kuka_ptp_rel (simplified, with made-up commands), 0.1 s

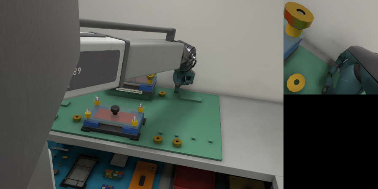R joints 34 76 304 13 -41 -21, 792 -445 20, 0 0 -100, 94 -34 0, 0, tips 18 35 105, 19 58 104, 7 32 75, -8 29 69, -16 30 60. Torso joints 710. Base. Camera -204 -227 536, 88 -7 -47, -5 -100 5

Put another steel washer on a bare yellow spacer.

PTP_REL {A1 0.21, A2 0.08, A3 -10.3, A4 1.23, A5 -0.40, A6 -2.08}
